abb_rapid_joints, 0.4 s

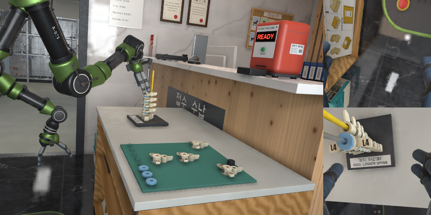R joints -34 21 101 27 -77 121, 566 149 944, 40 12 -91, 2 -99 -12, 100, tips 0 -59 146, 12 58 147, -12 58 147. L joints 4 -33 92 0 -85 0, 165 227 548, 24 2 -97, -97 -7 -24, 126, tips 0 75 145, 12 -74 147, -12 -74 147. Torso joints 583. Base. Camera 172 -1076 1118, 38 90 -21, 93 -36 9
T_ROB_R: MoveAbsJ [-34.3,21.2,100.7,26.7,-76.7,120.5], vmax, fine, tool0;
T_ROB_R: g_MoveTo 100.4;
T_ROB_R: Set_thumb [0.0,-59.5,145.7];
T_ROB_R: Set_index [11.5,58.0,146.9];
T_ROB_R: Set_middle [-11.5,58.1,146.9];
T_ROB_L: MoveAbsJ [3.9,-33.3,92.2,0.2,-84.7,0.3], vmax, fine, tool0;
T_ROB_L: g_MoveTo 126.1;
T_ROB_L: Set_thumb [0.0,75.2,145.4];
T_ROB_L: Set_index [11.5,-74.1,146.5];
T_ROB_L: Set_middle [-11.5,-74.1,146.5];
Set_torso [583.3];
Set_base [0.0,0.0,0.0];

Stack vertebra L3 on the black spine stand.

T_ROB_R: MoveAbsJ [-22.1,13.3,107.3,32.1,-79.5,107.0], vmax, fine, tool0;
T_ROB_R: g_MoveTo 86.1;
T_ROB_R: Set_thumb [0.0,-47.7,146.3];
T_ROB_R: Set_index [11.5,50.1,147.3];
T_ROB_R: Set_middle [-11.5,50.3,147.4];
T_ROB_L: MoveAbsJ [3.8,-33.3,92.2,0.2,-84.7,0.4], vmax, fine, tool0;
